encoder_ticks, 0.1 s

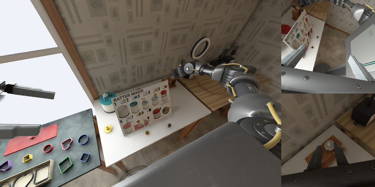R joints 69 60 -87 71 -30 -32 -64, 682 -619 188, 65 -37 -67, -50 -87 0, 30. L joints 85 49 -32 138 -64 37 -55, 330 121 549, -11 -82 -56, -98 -2 21, 110. Torso joints 826. Base. Camera 123 -32 741, 62 -27 -74, -41 -91 0
2838,2729,1056,2858,1707,1681,1317,30,3014,2602,1687,3623,1314,2465,1425,110,826,0,0,2048

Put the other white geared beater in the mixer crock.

2817,2683,1046,2762,1751,1726,1288,30,3013,2601,1685,3620,1313,2465,1422,110,826,0,0,2048
